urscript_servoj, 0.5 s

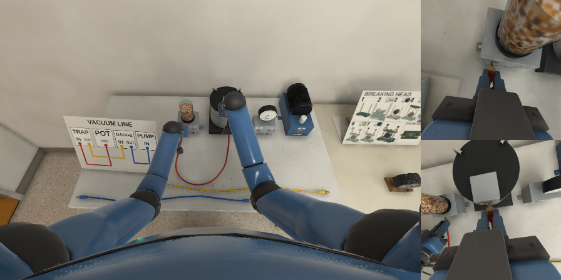R joints -15 20 92 -8 -84 16, 638 -102 210, 48 -2 -88, -5 -100 -1, 14. L joints -10 18 68 -4 -56 8, 639 126 60, 49 -3 -87, -6 -100 1, 14. Torso joints 838. Base. Camera 96 -3 898, 51 -2 -86, -3 -100 0
servoj([-0.2562, 0.3468, 1.6000, -0.1427, -1.4625, 0.2878]) # right
rq_move(218) # right
servoj([-0.1778, 0.3066, 1.1801, -0.0632, -0.9758, 0.1405]) # left
rq_move(218) # left
set_torso([0.838])
set_base([0.000, 0.000, 0.0000])

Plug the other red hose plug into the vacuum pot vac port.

servoj([-0.2563, 0.3489, 1.5960, -0.1407, -1.4533, 0.2855]) # right
rq_move(254) # right
servoj([-0.1746, 0.3237, 1.1513, -0.0585, -0.9508, 0.1348]) # left
rq_move(255) # left
set_base([0.000, 0.000, -0.0002])
